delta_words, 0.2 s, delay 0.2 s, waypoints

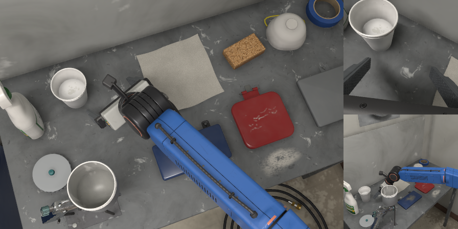R -131 1031 378, -39 82 42, 74 0 67, 128. Camera 1094, 3 95 31, 100 -3 0

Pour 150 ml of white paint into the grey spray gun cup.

R left 45 down 8 near 17 tipaway 9 ccw 7 tipleft 10
